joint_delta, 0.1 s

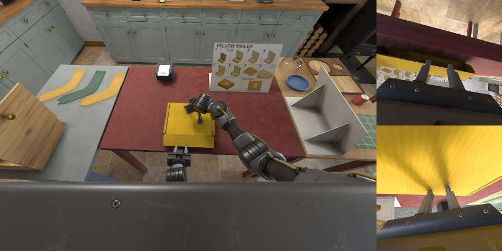R joints 29 1 -34 74 -26 -60 33, 628 -10 81, 51 28 -81, -48 88 -1, 30. L joints -16 -3 -49 102 52 -27 -14, 385 39 44, 81 -3 -58, 4 100 0, 41. Torso joints 876. Base. Head 0 60. Camera 115 0 755, 50 0 -87, 0 -100 0

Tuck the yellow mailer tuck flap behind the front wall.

R501498499489500502499501 L508502506480487503520500 B500500500 E500500
